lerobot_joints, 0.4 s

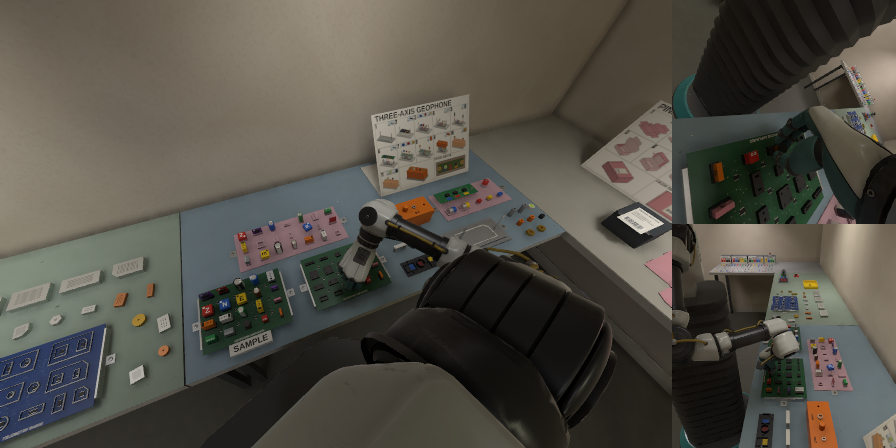R joints -14 46 109 85 -89 -106, 264 -312 46, 14 10 -98, -42 91 3, 7, tips 15 35 124, 24 57 125, 6 57 125, -10 43 56, -22 42 51. Torso joints 445. Base. Head -41 52. Camera 47 -55 737, 47 -41 -78, -66 -75 0
{"j1.pos": -13.9, "j2.pos": 46.4, "j3.pos": 108.6, "j4.pos": 84.5, "j5.pos": -88.8, "j6.pos": -105.6, "grip.pos": 8, "thumb_x.pos": 15.1, "thumb_y.pos": 35.0, "thumb_z.pos": 123.8, "index_x.pos": 23.9, "index_y.pos": 57.3, "index_z.pos": 125.2, "middle_x.pos": 6.4, "middle_y.pos": 57.3, "middle_z.pos": 125.2, "ring_x.pos": -10.1, "ring_y.pos": 42.6, "ring_z.pos": 55.7, "little_x.pos": -21.8, "little_y.pos": 41.6, "little_z.pos": 51.1, "t1.pos": 444.7, "forward.pos": 0.0, "left.pos": 0.0, "turn_left.pos": 0.0, "pan.pos": -41.3, "tilt.pos": 51.5}

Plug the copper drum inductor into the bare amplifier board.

{"j1.pos": -13.5, "j2.pos": 44.8, "j3.pos": 107.5, "j4.pos": 83.2, "j5.pos": -89.4, "j6.pos": -106.6, "grip.pos": 0, "thumb_x.pos": 15.9, "thumb_y.pos": 44.9, "thumb_z.pos": 120.9, "index_x.pos": 22.8, "index_y.pos": 52.6, "index_z.pos": 123.7, "middle_x.pos": 6.0, "middle_y.pos": 51.6, "middle_z.pos": 122.8, "ring_x.pos": -10.6, "ring_y.pos": 42.2, "ring_z.pos": 55.9, "little_x.pos": -21.2, "little_y.pos": 41.4, "little_z.pos": 51.4, "t1.pos": 444.6, "forward.pos": -0.1, "left.pos": 0.1, "turn_left.pos": 0.0, "pan.pos": -41.2, "tilt.pos": 51.5}
